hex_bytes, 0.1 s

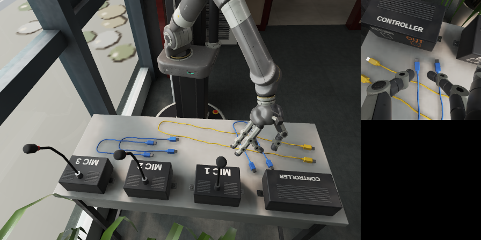R 275 743 504, 8 88 -47, -99 3 -12, 28, tips 0 -27 176, 30 122 159, 0 24 178, -30 122 159. Base. Camera 831, -6 74 67, 100 8 0

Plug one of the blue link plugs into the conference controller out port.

7C57E48707F67F07FED05800800800800800800800800800800800800800800800
